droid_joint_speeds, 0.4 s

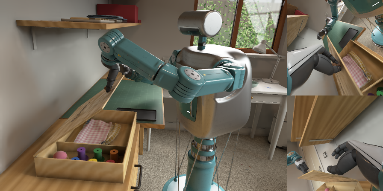R joints 9 50 -8 132 11 0 105, 480 -168 275, 34 94 0, 80 -29 52, 37, tips 15 20 124, 24 72 125, 6 73 125. L joints 101 30 -62 69 110 -91 -70, 577 132 272, 23 -8 -97, 34 94 0, 1, tips 15 -35 124, 16 -57 126, 7 -45 63. Torso joints 236. Base. Camera 684 971 532, -28 -91 -32, -96 28 4

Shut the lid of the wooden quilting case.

[-0.06, 0.02, 0.05, 0.04, 0.02, -0.02, 0.01, 0.61, 0.000, 0.000, 0.000, 0.000, 0.000, 0.000, 0.000, 0.000, 0.000, -0.23, 0.24, 0.04, 0.46, -0.03, 0.18, 0.09, 1.00, 0.002, -0.007, -0.004, 0.001, 0.006, -0.003, 0.000, 0.000, 0.000, 0.000, 0.000, 0.000, 0.000]
